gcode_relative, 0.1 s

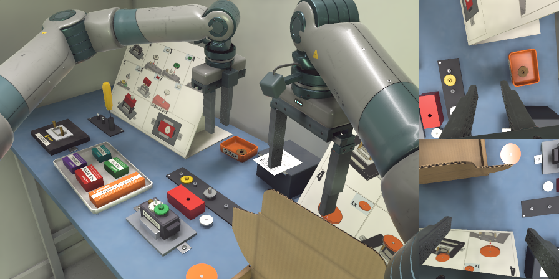R 595 73 200, 0 0 -100, 0 100 0, 128. L 618 413 137, 3 10 -99, 96 28 5, 40. Base. Camera 242 -302 583, 38 76 -52, 90 -45 0

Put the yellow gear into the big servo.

T2 G91 G1 X-19.4 Y-3.7 Z-10.9 A-1.1 B0.2 C-0.2 S40.1
